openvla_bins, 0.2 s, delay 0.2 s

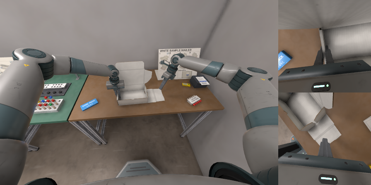R 182 -39 777, -26 68 69, 64 -41 65, 0. L -177 35 804, 0 67 75, 99 -9 8, 9. Base. Head -4 47. Camera 645, 0 -67 -74

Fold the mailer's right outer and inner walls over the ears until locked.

137 142 146 109 145 168 0 127 128 128 129 136 121 9 128 128 128 128 128
